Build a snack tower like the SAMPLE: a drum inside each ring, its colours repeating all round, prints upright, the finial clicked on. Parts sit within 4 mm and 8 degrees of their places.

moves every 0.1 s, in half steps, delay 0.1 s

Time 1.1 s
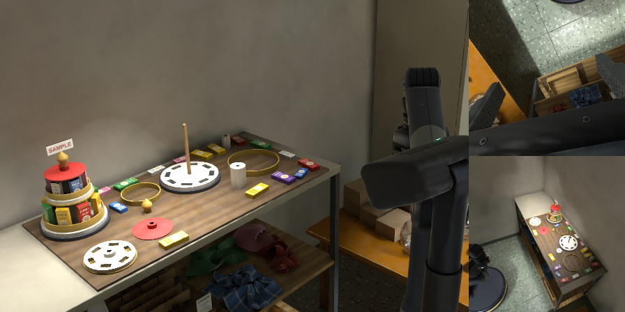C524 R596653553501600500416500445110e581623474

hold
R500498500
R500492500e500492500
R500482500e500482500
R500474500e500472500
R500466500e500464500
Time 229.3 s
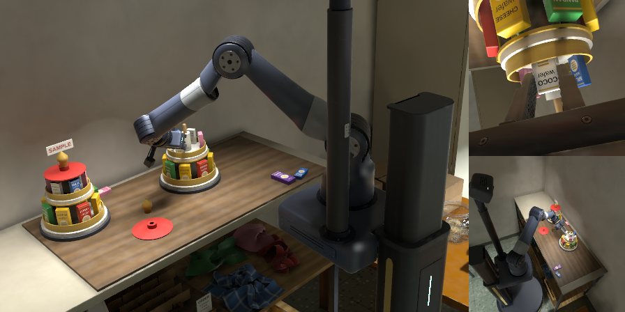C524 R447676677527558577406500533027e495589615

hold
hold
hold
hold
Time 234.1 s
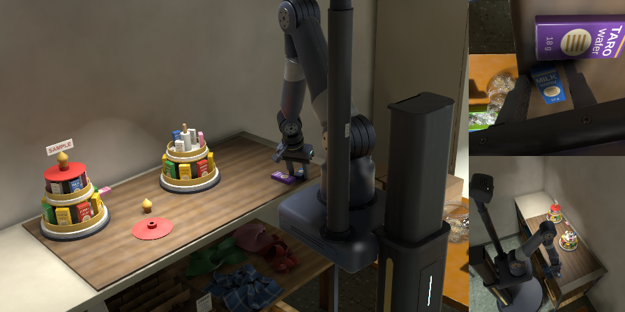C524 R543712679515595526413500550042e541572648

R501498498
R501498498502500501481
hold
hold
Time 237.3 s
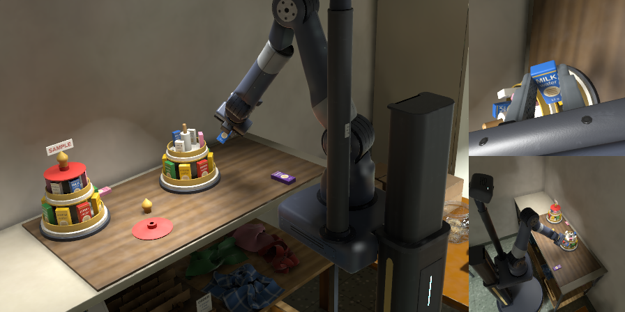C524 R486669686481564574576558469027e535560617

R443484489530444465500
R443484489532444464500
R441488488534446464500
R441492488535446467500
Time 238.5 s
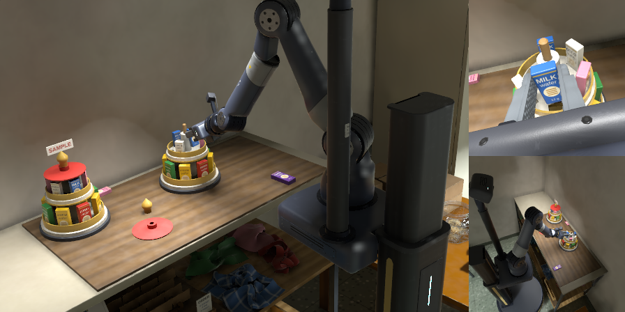C524 R457667680444543570575491566027e524566620

R502498501
R502500501
R502512501498500499500
R504524501
R505528497498500499500
R506524494
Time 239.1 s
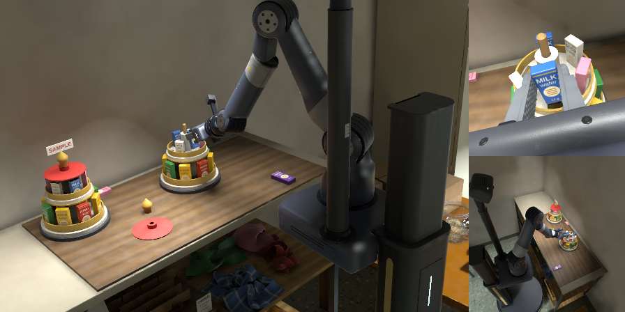C524 R457670680444544570575492566027e522567621

R506518495
R502512499
R498506501
R493504502
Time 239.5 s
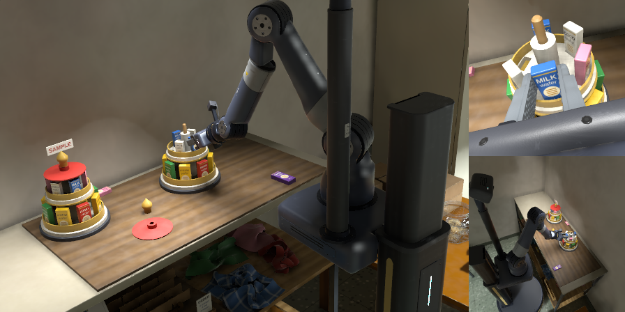C524 R458674680444545570575492566027e519569623

R498504501501502504500
R502502501503500509500
R506504500505500516500
R511506499506500521500
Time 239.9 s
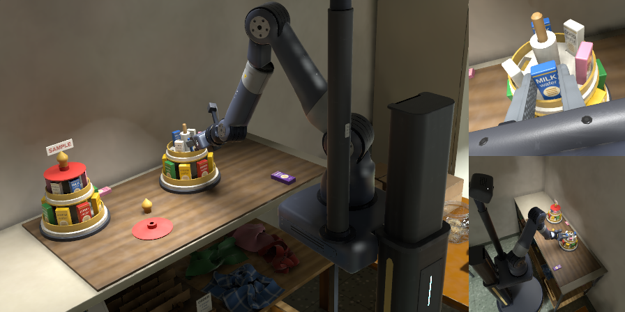C524 R457675680443542571576493565027e517571623

R511506499505500518500
R509502499505500512500
R507500498
hold
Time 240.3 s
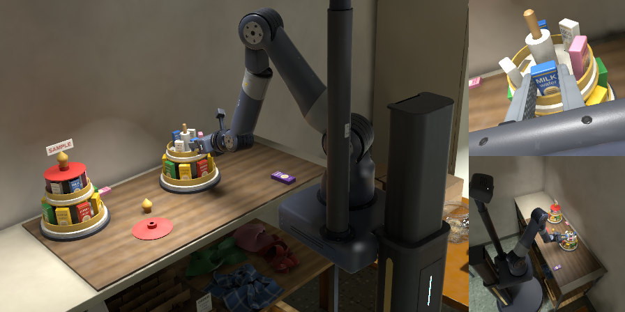C524 R459676679439532572576500565027e513575626

hold
hold
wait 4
R502498499499500502510
R502498499499500502508
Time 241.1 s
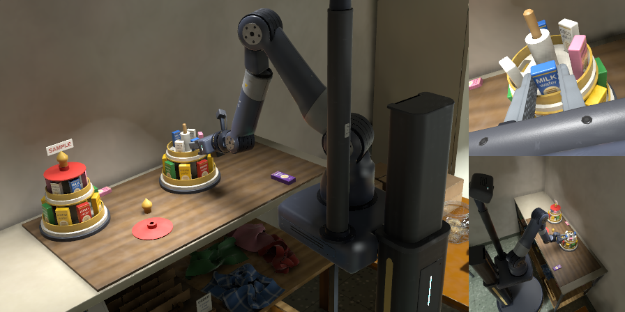C524 R459676679439532572576500565027e513575627

hold
hold
R504494501
R504484501
R502468499
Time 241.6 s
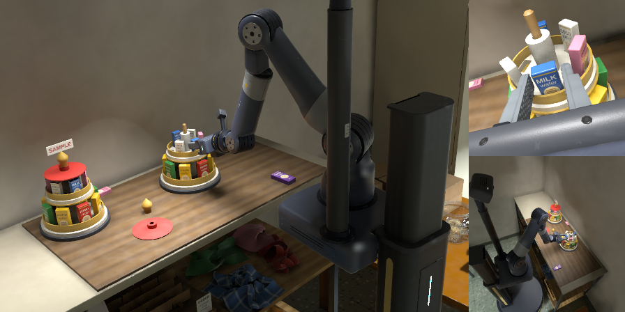C524 R459676679438532572576501565035e514575626

R499450498502502499500
R488444498506508495500
R471450498507514492500
R449468495507518490500
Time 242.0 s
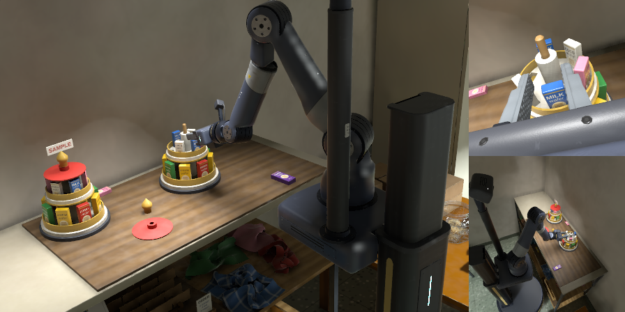C524 R458667679441531574578498563035e519569621

R429492493508522488500
R413516490505524483500
R405530490500524481500
R407540488493520483500
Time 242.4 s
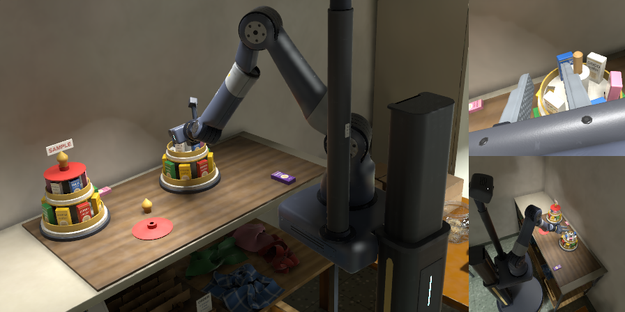C524 R442664678457532584586487549035e511573614

R411546490488516484500
R409548489484512485500
R411550490479506487500
R409552491476500490500
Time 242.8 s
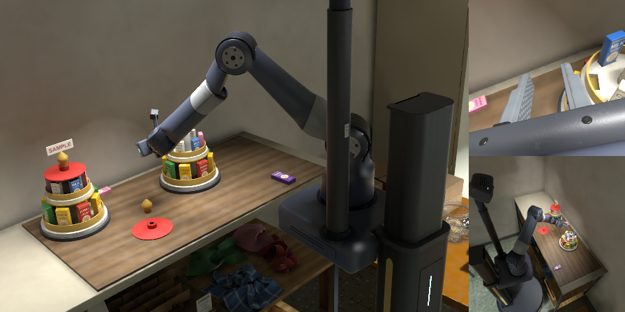C524 R424673676471541586589479540035e495587612

R407554490473492492500
R405560490468486494500
R408562493467480498500
R410562493470474503500
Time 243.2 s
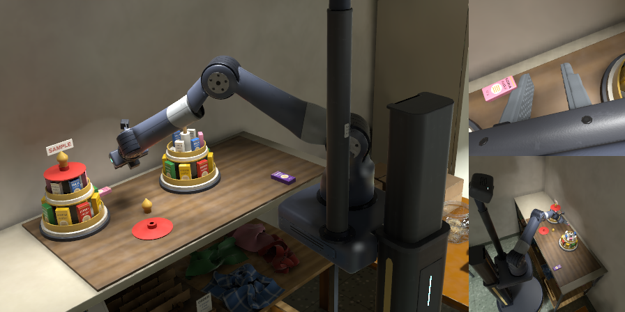C524 R401687673474562574587481546035e485604614

R414564493470470508500
R433556494476472509500
R458536500485480508500
R479518500490488505500
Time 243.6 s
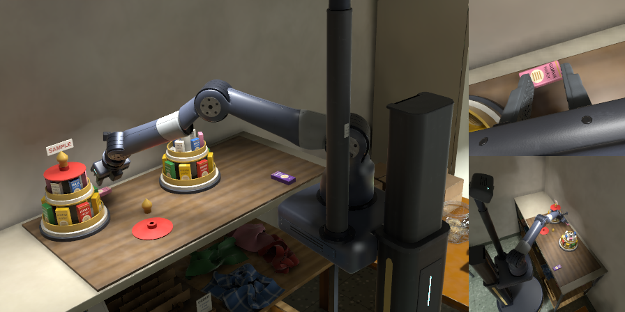C524 R382701671459574553576495565035e480621620

R494506500
R502500501499498502500
hold
hold
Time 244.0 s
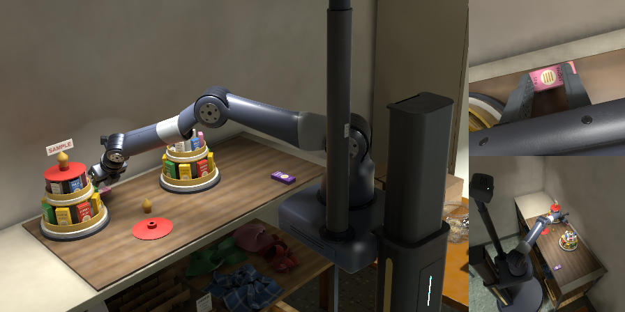C524 R379704671455576547572500569035e480624622

R504498501500500500540
R504498501500500500540
R503500503500500500536
R503500503
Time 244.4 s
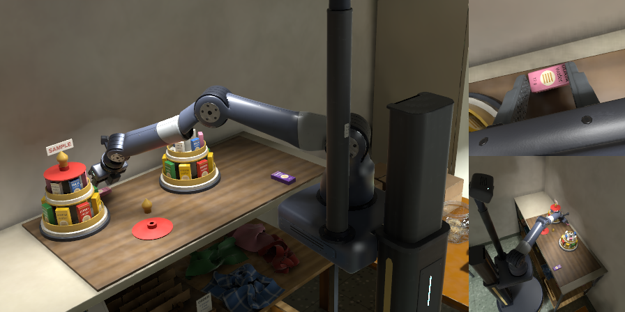C524 R379704671455576547572500569049e480624622

R503500503
hold
R504502501
R502508501
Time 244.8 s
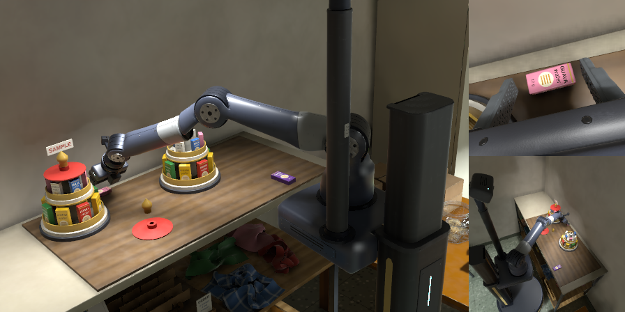C524 R379705672455576547572500569076e480625622

R502516501
R502522501
R504522499
R504514499
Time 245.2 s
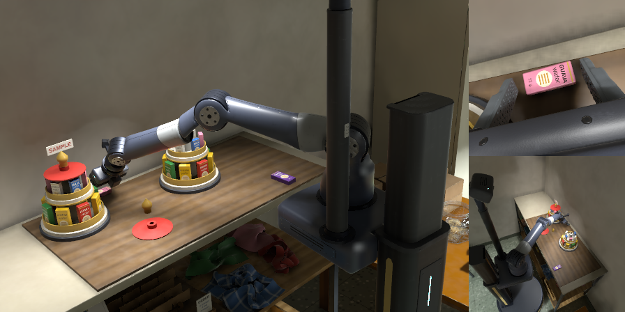C524 R379709672455576547572500569076e479628622

R502504499
hold
R502498499
hold
R502498499500500500481
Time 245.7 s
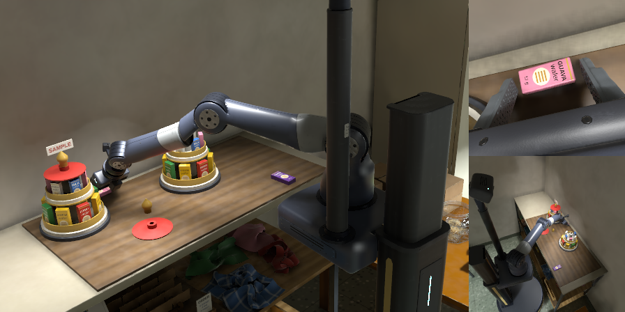C524 R379711672455576547572500569076e479629623

hold
hold
hold
hold
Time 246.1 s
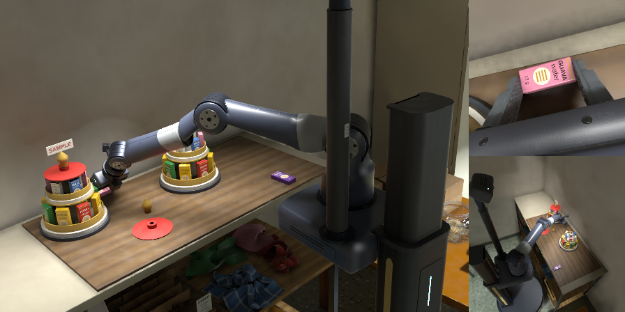C524 R379711672455576547572500569062e479629622

hold
R502496501500500500495
R504486499
R509474499498504501500
R521458494491518501500
R535450490484532499500
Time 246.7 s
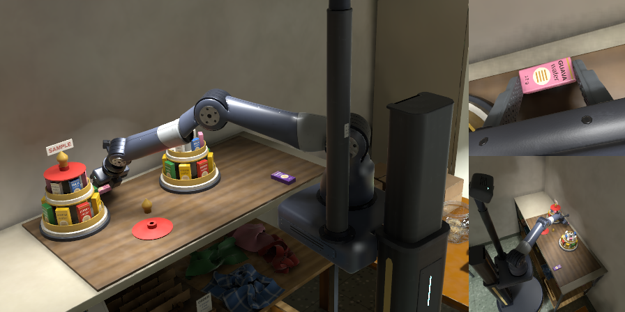C524 R380708672455576547573501568061e480627622

R553452483476548497500
R572462478472562496500
R581470475473568494500
R583478475477570493500
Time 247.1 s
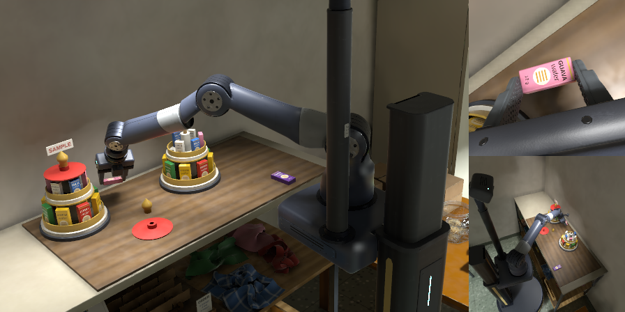C524 R393698668476585546594509532061e482616620

R583482473480572492500
R586486472481574492500
R586486472488572490500
R590490473491574487500
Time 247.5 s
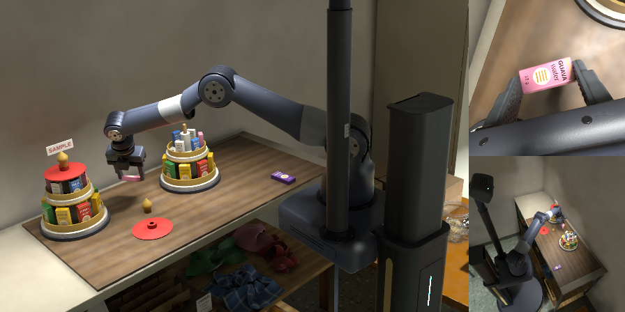C524 R408695663500592540599507485061e484609619

R588494473494574486500
R588498473498572485500
R590504471503572482500
R590508473506572479500
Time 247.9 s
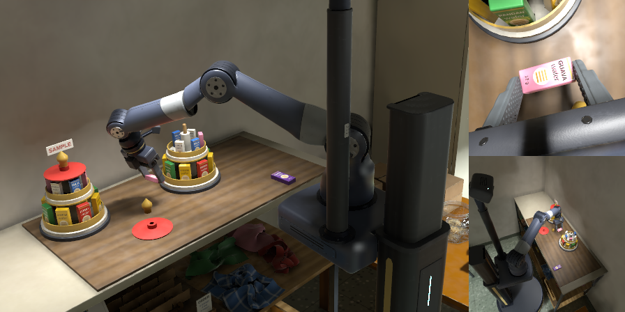C524 R429694657531591527572496430061e485606619

R585520474510572476500
R578534478514568475500
R562550481516558476500
R541556488513546479500
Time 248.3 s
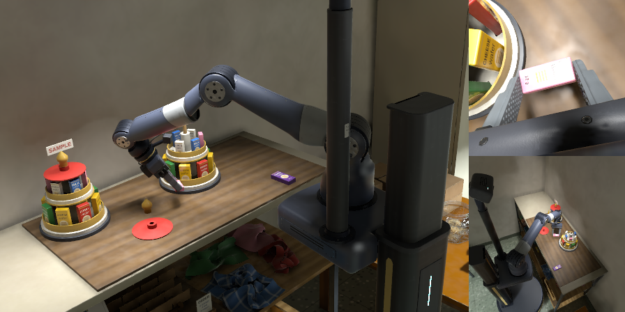C524 R446700651557581512526496404061e485610622

R521550494509530486500
R511538499504514495500
R504522499
R502508499
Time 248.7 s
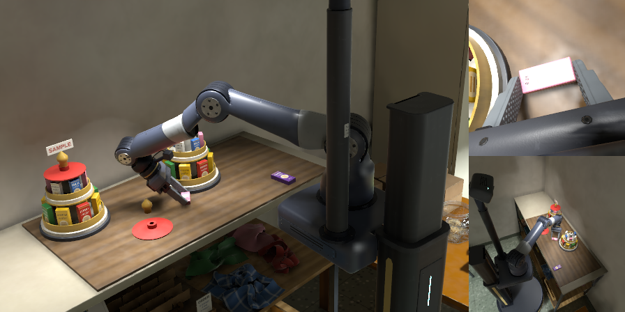C524 R450709650565576505507500400061e481622624

R502500499500500500500
hold
hold
R502498501500500500513
hold
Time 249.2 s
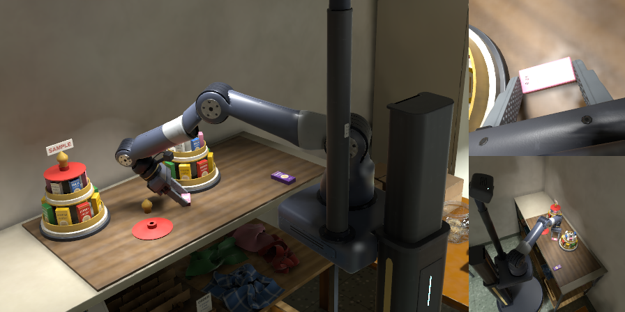C524 R450710650565575504507500400061e481623624

hold
hold
hold
R502490499
R502480499501496502500
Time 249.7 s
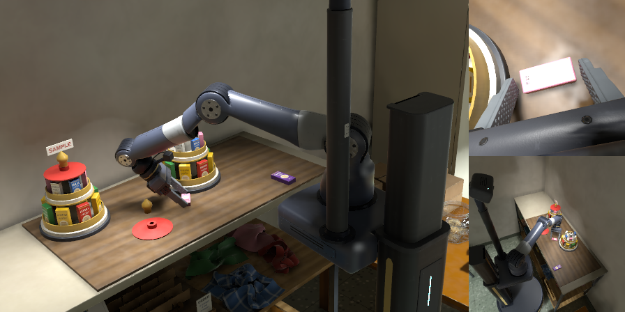C524 R450710650566575504507500400074e481623625

R502472499501482504500
R503472497502466507500
R503480497506448508500
R503488497508434509500
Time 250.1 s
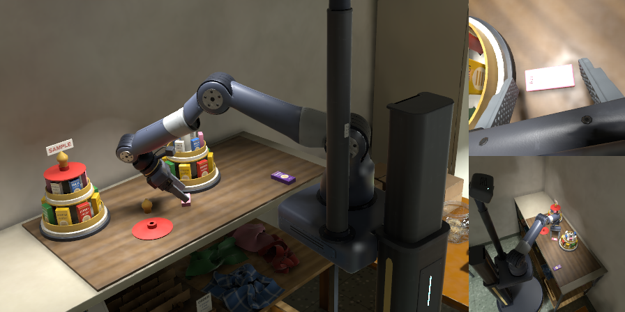C524 R450705650561578517525502403074e483615621

R503494497509428505500
R503494497510428501500
R503494497516428496500
R504494495519428493500
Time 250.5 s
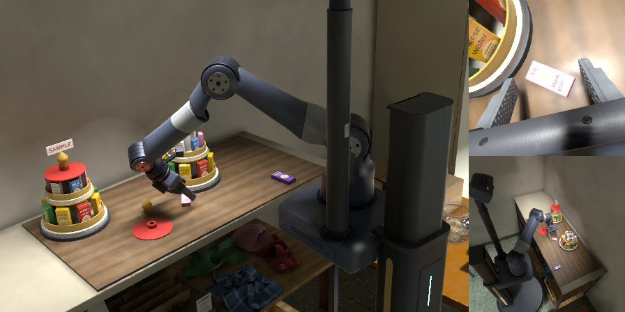C524 R450704649540576551572508431074e486601611

R502496494522430490500
R501496496525432487500
R503496497528438484500
R503498497528444484500
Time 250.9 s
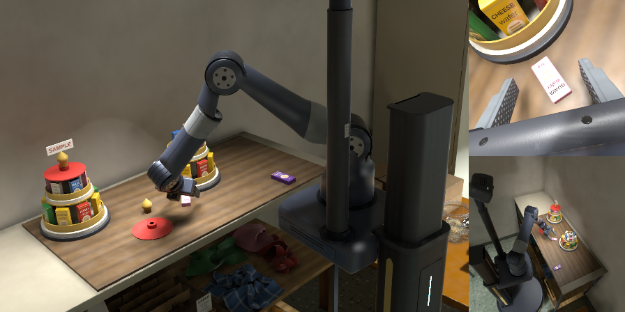C524 R450704648515565574596509473074e489595602

R501500496523458486500
R501498498515474492500
R502498501507488496500
hold
